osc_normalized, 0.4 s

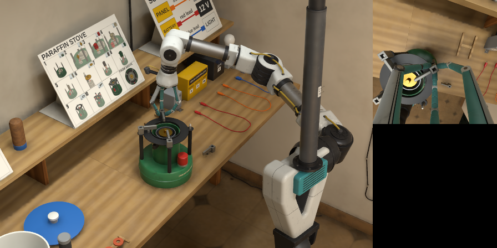R 698 -3 224, 14 4 -99, -1 -100 -4, 17, tips 0 -17 199, 11 6 198, -13 7 199. Base. Camera -728 1181 1534, 59 -54 -59, -67 -75 2

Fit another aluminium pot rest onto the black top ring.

[0.000, 0.001, -0.005, 0.000, 0.000, 0.000, 0.77, 0.006, -0.080, 0.021, 0.057, 0.038, 0.021, -0.085, 0.077, 0.041, 0.000, 0.000, 0.000]
